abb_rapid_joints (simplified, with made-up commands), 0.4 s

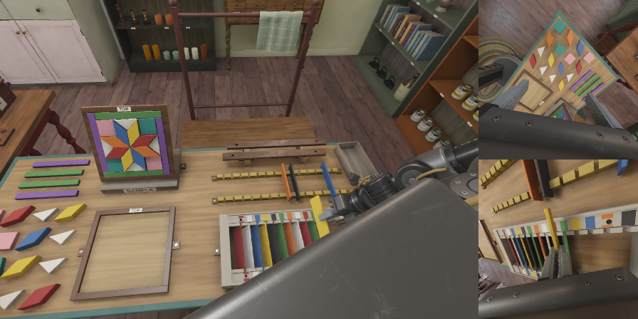R joints 51 83 -119 115 -5 -6 -59, 272 -394 103, 23 40 -89, -31 -84 -45, 5. L joints 117 32 -136 50 -82 36 -162, 639 515 431, -2 -1 -100, 99 11 -2, 110. Torso joints 911. Camera 140 4 803, 52 -30 -80, -46 -89 3
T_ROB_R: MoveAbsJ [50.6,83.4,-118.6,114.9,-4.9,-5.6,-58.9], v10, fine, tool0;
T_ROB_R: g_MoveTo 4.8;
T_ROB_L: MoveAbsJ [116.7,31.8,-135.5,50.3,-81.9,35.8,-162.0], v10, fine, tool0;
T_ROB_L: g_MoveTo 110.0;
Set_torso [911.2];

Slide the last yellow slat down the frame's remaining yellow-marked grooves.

T_ROB_R: MoveAbsJ [38.6,84.2,-124.2,108.2,15.3,8.5,-66.5], v200, fine, tool0;
T_ROB_R: g_MoveTo 0.0;
T_ROB_L: MoveAbsJ [116.4,31.7,-135.5,50.0,-81.7,35.8,-161.8], v10, fine, tool0;
